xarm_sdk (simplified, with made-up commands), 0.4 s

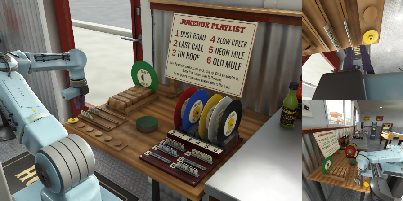R 422 432 72, 0 -1 -100, -100 0 0, 16. Base. Camera -250 -560 647, 67 60 -44, 65 -76 -3
arm.set_servo_cartesian([422.0, 432.0, 71.9, -179.7, -0.8, -89.9])
arm.set_gripper_position(191)
base.move(0.0, 0.0, 0.0)

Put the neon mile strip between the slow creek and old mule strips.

arm.set_servo_cartesian([478.6, 416.5, 58.5, -179.7, -0.8, -89.9])
base.move(-0.1, -0.1, 0.0)
